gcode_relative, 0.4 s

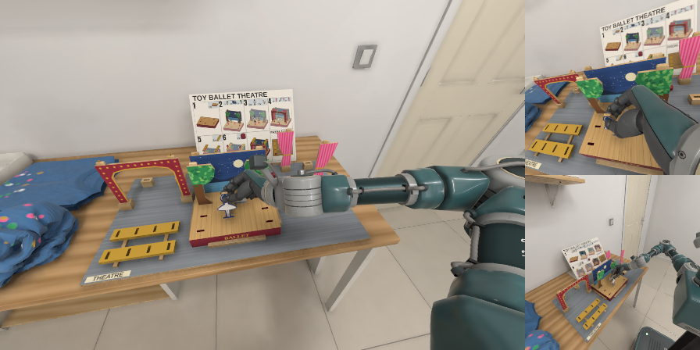R 493 -40 139, 20 77 -61, 97 -25 1, 1, tips 15 38 124, 23 54 126, 6 55 125, -10 43 56, -22 42 51. Base. Head -17 40. Camera 134 -29 500, 74 -22 -64, -29 -96 0

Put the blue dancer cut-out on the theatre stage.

G91 G1 X0.4 Y0.3 Z-8.2 A0.0 B0.0 C0.0 S0.0
